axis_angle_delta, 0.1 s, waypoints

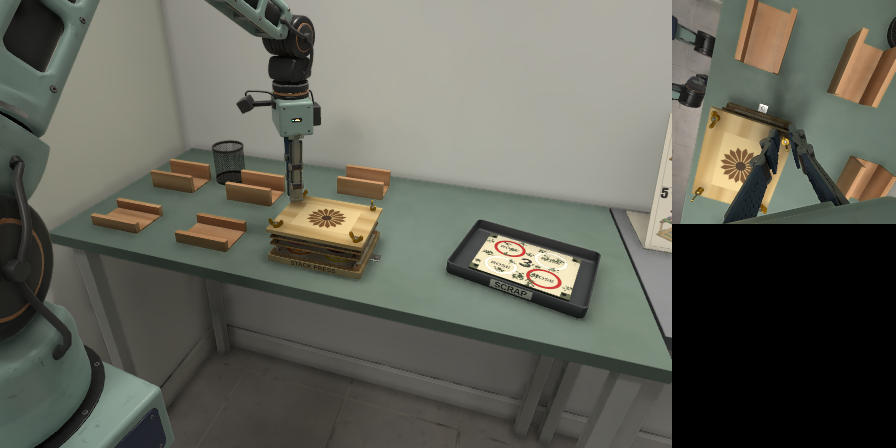R 607 46 92, 0 0 -100, 76 65 0, 18. Base. Camera -83 -358 478, 79 36 -51, 42 -91 1

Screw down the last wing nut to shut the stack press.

position: -0.8 0.6 0.0; rotation: 0.20 -0.02 0.98 0.2
base: -0.1 0.0 0.0
